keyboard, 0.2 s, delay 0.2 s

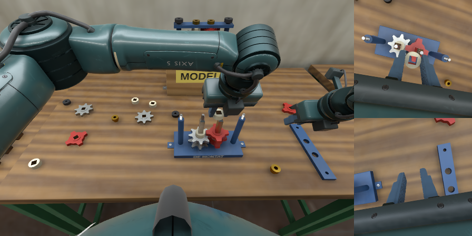R 349 368 345, -1 87 50, 100 0 3, 28. L 110 309 322, -3 93 37, 100 1 5, 29. Base. Camera 480, 0 72 70, 100 0 0

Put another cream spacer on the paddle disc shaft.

L> d3 w2 x28
